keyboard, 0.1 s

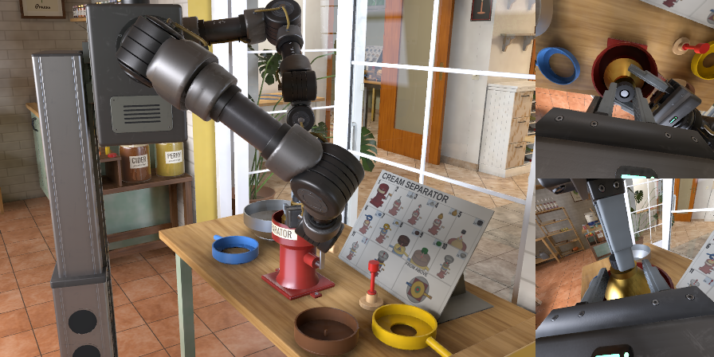R 82 455 1312, -19 10 98, 98 -1 19, 59. L 83 424 1313, 0 100 0, 47 0 -88, 29. Base. Camera 678, 0 28 96, 100 0 0

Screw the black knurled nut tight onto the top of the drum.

R> x5 L> x27
